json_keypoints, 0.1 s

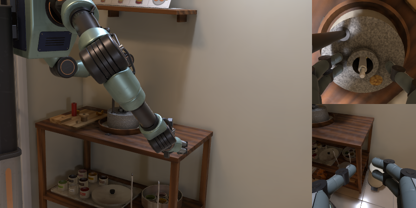R 355 -412 987, 72 51 -47, 61 -79 7, 27, tips 0 -22 145, 12 21 147, -12 21 146. L 568 178 969, -1 0 -100, 58 81 0, 73, tips 0 46 146, 12 -45 147, -12 -45 147. Base. Camera -546 -1337 1490, 64 73 -26, 76 -65 5
{"right": {"points": [269.1, -473.2, 1043.7, 341.0, -393.2, 985.7, 369.5, -430.0, 989.1], "thumb": [0.0, -22.4, 145.3], "index": [11.5, 21.4, 146.7], "middle": [-11.5, 21.2, 146.4]}, "left": {"points": [568.8, 177.7, 1088.7, 595.2, 215.5, 968.5, 541.2, 139.5, 968.9], "thumb": [0.0, 45.7, 145.8], "index": [11.5, -44.7, 146.8], "middle": [-11.5, -44.5, 146.9]}, "base": [0.0, 0.0, 0.000]}

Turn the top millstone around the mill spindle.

{"right": {"points": [269.3, -473.2, 1043.7, 341.2, -393.1, 985.7, 369.8, -430.1, 989.1], "thumb": [0.0, -21.9, 145.7], "index": [11.5, 20.9, 145.9], "middle": [-11.5, 21.5, 146.5]}, "left": {"points": [568.4, 177.8, 1086.3, 595.2, 215.7, 966.2, 541.0, 139.4, 966.5], "thumb": [0.0, 46.1, 145.8], "index": [11.5, -44.6, 146.6], "middle": [-11.5, -44.9, 146.9]}, "base": [-0.1, 0.0, 0.000]}
